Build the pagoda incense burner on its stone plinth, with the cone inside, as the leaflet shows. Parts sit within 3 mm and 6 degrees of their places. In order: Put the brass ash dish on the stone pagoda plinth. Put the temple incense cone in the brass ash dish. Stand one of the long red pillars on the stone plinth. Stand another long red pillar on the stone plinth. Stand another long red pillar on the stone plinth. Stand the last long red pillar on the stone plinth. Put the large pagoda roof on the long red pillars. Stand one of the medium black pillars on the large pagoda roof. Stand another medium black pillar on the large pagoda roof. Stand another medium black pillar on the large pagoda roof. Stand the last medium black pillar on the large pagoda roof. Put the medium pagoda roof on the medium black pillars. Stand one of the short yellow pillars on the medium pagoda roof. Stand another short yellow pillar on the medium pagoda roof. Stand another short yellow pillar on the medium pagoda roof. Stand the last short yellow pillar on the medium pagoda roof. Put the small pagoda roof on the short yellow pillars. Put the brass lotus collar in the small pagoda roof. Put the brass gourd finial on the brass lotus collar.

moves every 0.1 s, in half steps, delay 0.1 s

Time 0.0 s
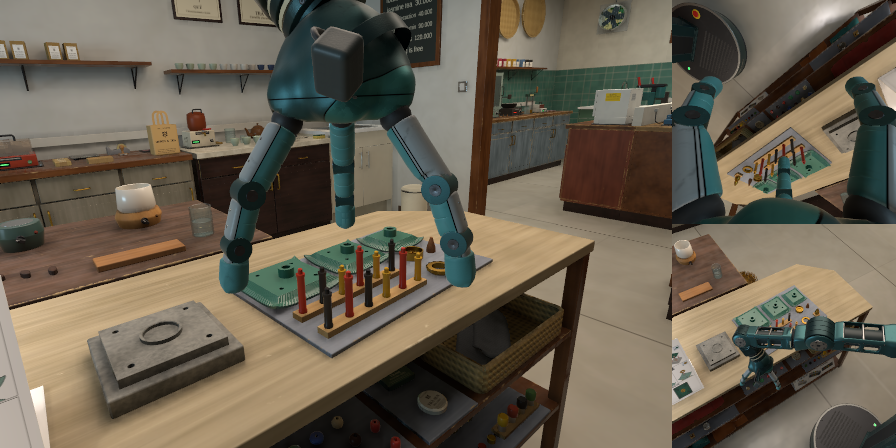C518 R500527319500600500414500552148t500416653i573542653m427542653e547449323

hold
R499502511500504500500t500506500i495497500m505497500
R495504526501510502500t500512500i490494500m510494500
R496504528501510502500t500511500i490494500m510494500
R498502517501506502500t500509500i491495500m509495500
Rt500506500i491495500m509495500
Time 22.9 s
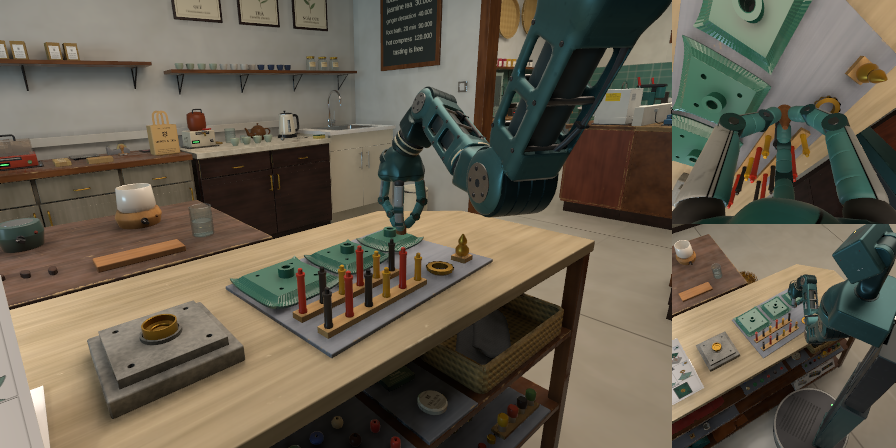C518 R529564449500600501572500431011t500487652i513507652m488507653e555528377

R408482431498472501500
R407486429498472501500
R407486429500470500500
R409488428500470500500
R409490428498470501500
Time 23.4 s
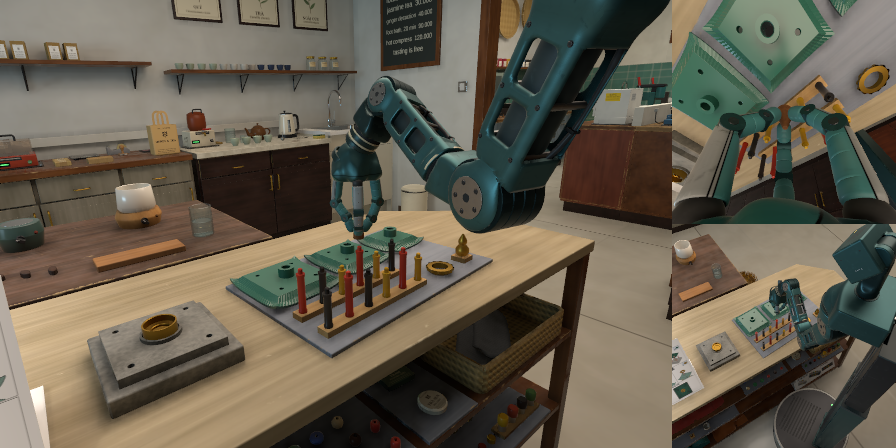C518 R506560432501600501587500451011t500487652i513507652m488507653e547531370

R409492428498468501500
R407492429498468501500
R407494429498470501500
R406496427498470501500
R409498428498470501500
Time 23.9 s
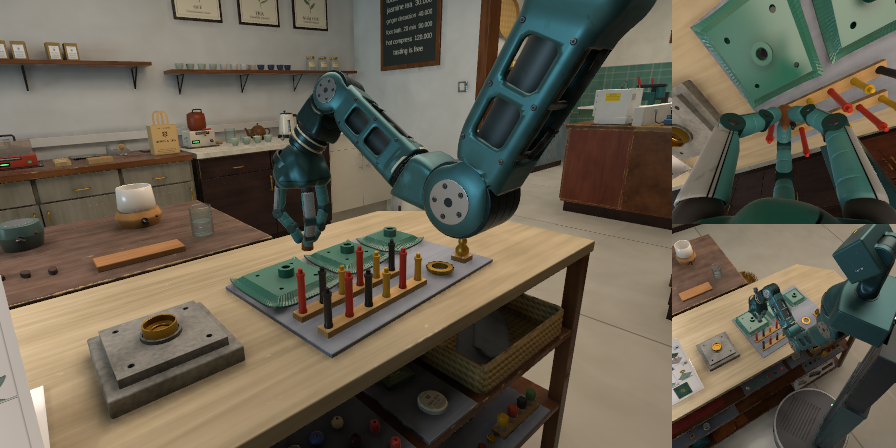C518 R482558414501600500597499477011t500487652i513507652m488507653e539530366

R409500428501472502500
R409500428501472502500
R409502428498472501500
R407504429498474501500
R407508429498476501500
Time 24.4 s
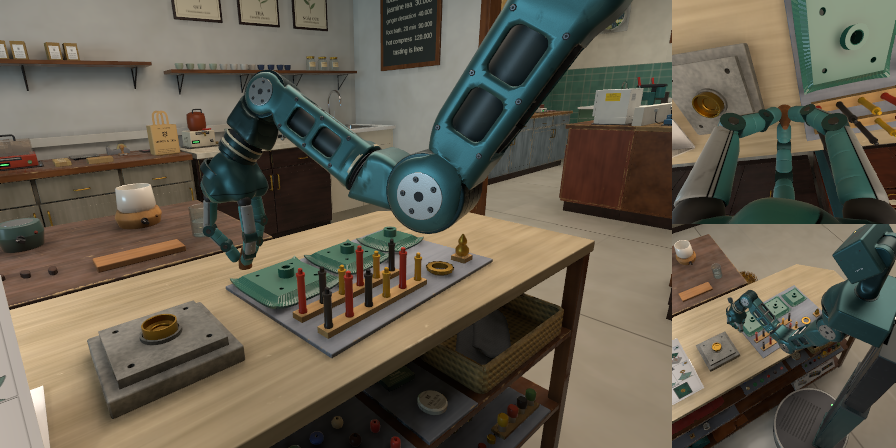C518 R458558396501600500600499502011t500487652i513507652m488507653e527527362

R409510428499476503500
R414514432499478503500
R421520437501482502500
R439526452501486502500
R461528469
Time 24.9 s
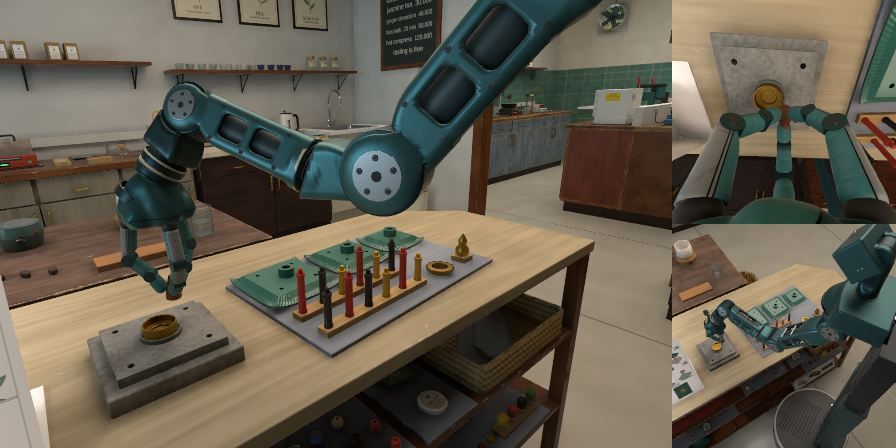C518 R436562379501600500598499521011t500487652i513507652m488507653e513520359

R483524487498496501500
R496516498
R501508502
hold
hold
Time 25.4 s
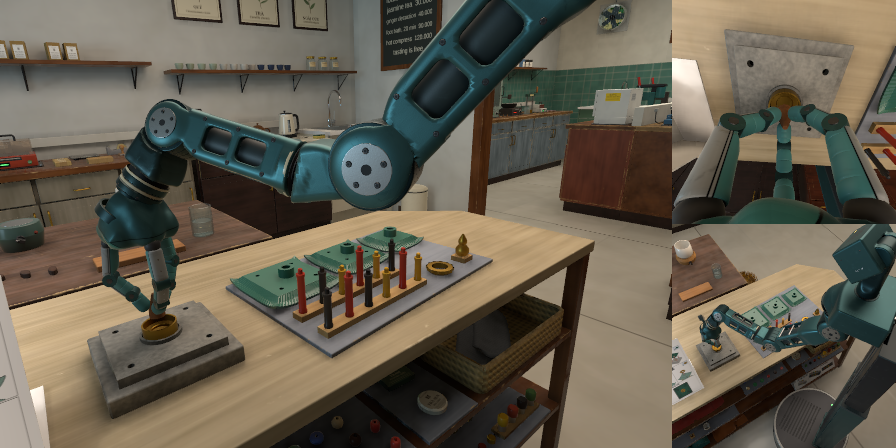C518 R432567376501600500597500524011t500487652i513507652m488507653e510518357

R501508502
R501516502
R503522501
R501520502
R500516500
R500510500501500502500
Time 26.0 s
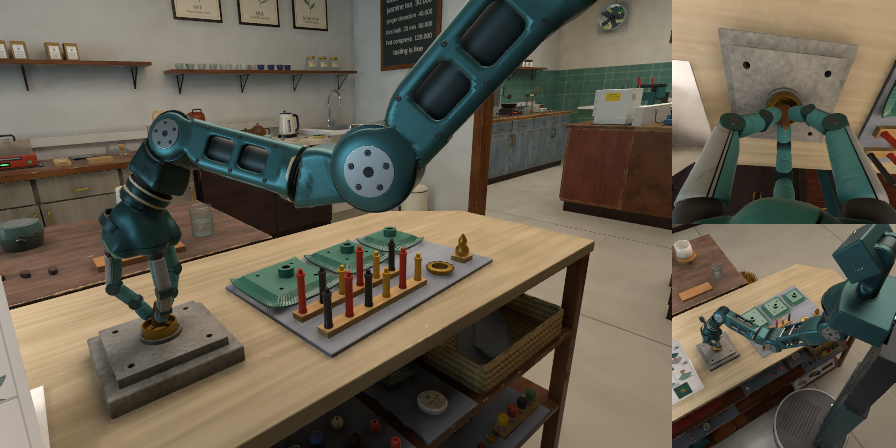C518 R432570376501600500597500524011t500487652i513507652m488507653e511518357

R500510500
R500508500m512494493
R500504500m512495493
R500502500i488493493m512495493
Rm512495494
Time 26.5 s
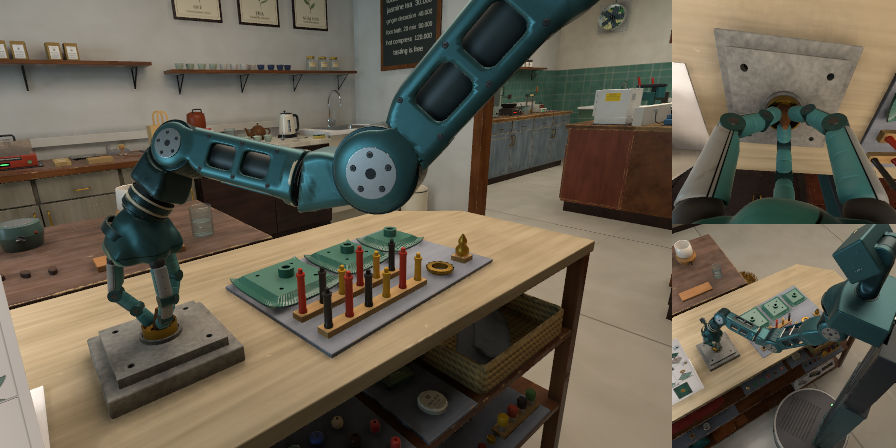C518 R432573376500600500597500524011t500487652i513507652m488507652e511519357

Rm512495494
Rt500506497i491495495m509496495
R500500500t500502499i497498498m503499498
R500498500t500499500i501500500m499500500
Rt500499500i501501500
Rt500498500i501501500m499501500
Rt500498500i502501500m498501500
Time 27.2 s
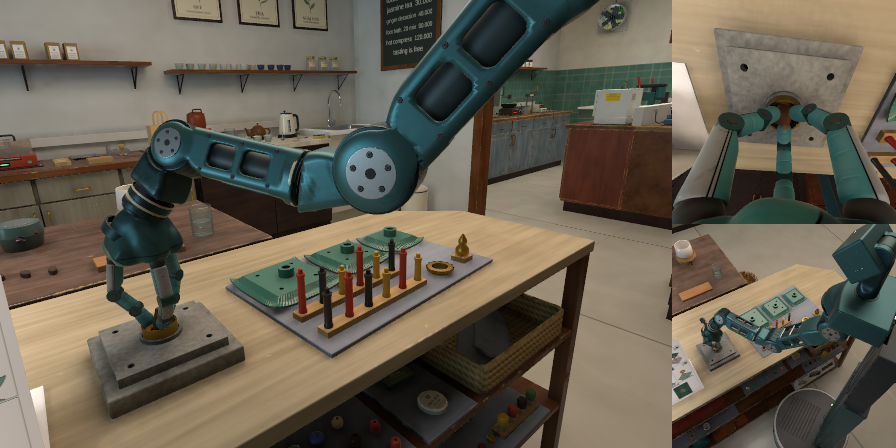C518 R432572376500600500597500524014t500485652i514508653m486508653e511519357

Rt500494500i505503500m495503500
Rt500490500i509505500m491505500
Rt500491500i509505500
Rt500491500i509505500m493504500
Rt500492501i508505501m494503501
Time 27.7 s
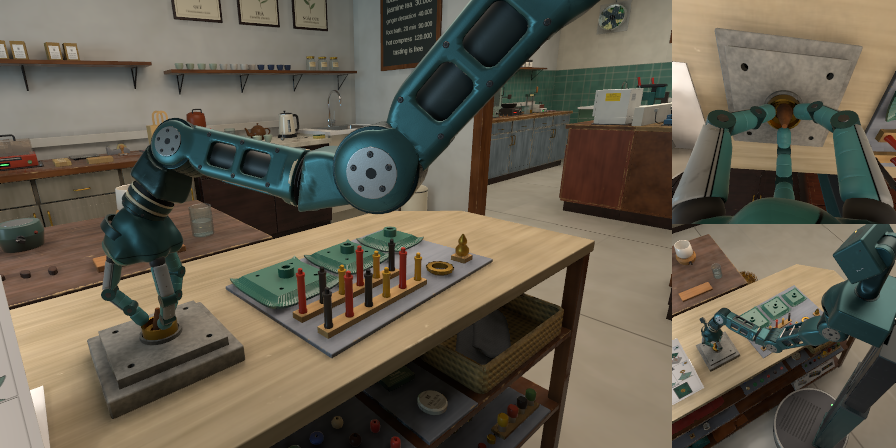C518 R432572376500600500597500524030t500477652i521512652m480512652e511519357

R500500500t500497501i504503501m495503501
R502484499t500500501i499499501
R502466499i497498500m495503501
R509452504m499500501
R522448510500498500500t500501500m502499500
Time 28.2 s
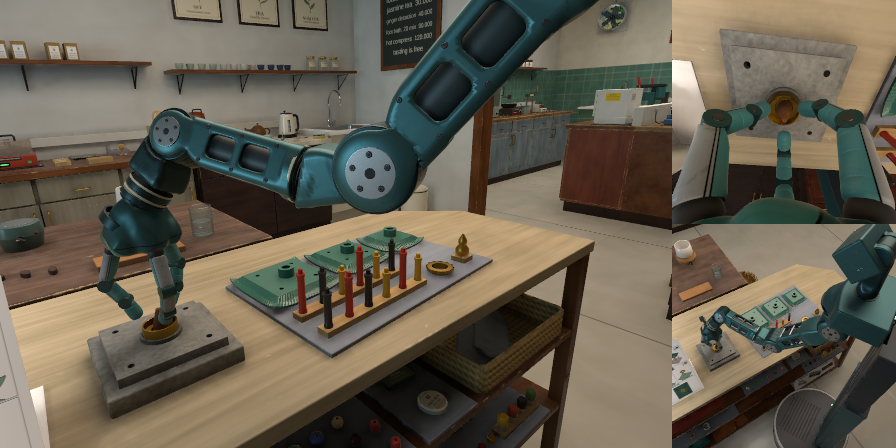C518 R432568376500600500597500524040t500473653i524514653m475515652e511519357

R551456523499496498500
R577464536499494498500
R598476545499492498500
R607482548500492500500
R612488548
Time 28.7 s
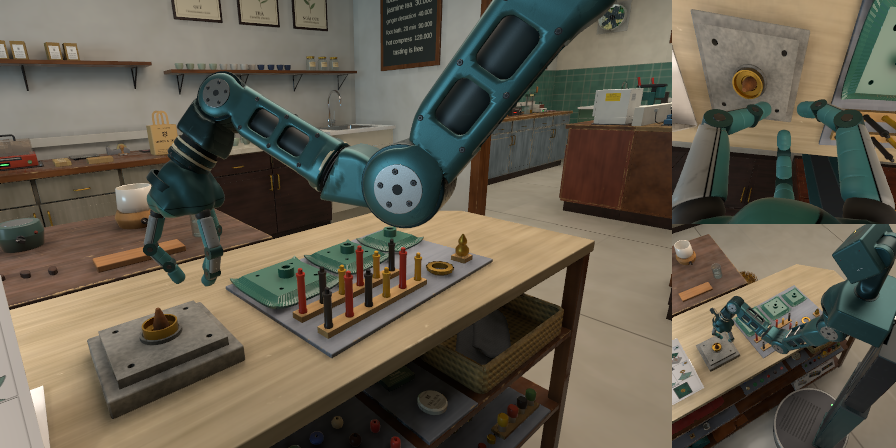C518 R450558384500600500596500528037t500474653i523513652m477513653e519524360

R612494548499496498500
R607502548
R599508546
R579516535
R553522522
